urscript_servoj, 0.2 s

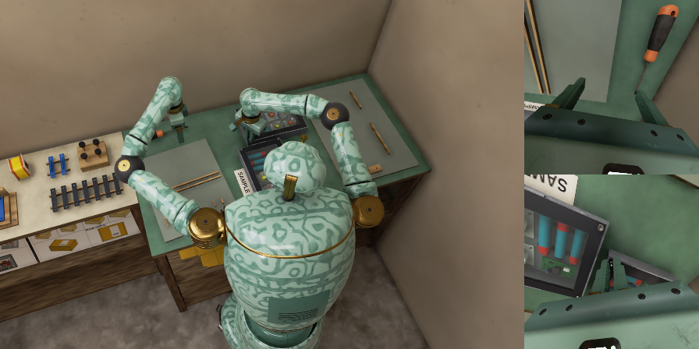R joints 135 -3 -113 71 148 -91 135, 575 54 855, 1 1 -100, 67 74 1, 8. L joints 115 50 -74 87 146 -141 14, 600 320 908, 0 0 -100, 98 21 0, 90. Torso joints 124. Base. Camera -387 210 2138, 52 -12 -85, -14 -99 5
servoj([2.3489, -0.0567, -1.9699, 1.2422, 2.5820, -1.5885, 2.3583]) # right
rq_move(236) # right
servoj([1.9994, 0.8740, -1.2916, 1.5206, 2.5514, -2.4570, 0.2496]) # left
rq_move(46) # left
set_torso([0.124])
set_base([0.000, 0.000, 0.0000])

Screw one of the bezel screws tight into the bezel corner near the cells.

servoj([2.2673, -0.0241, -1.8414, 1.2444, 2.4986, -1.6954, 1.9265]) # right
rq_move(221) # right
set_base([0.000, 0.000, -0.0001])
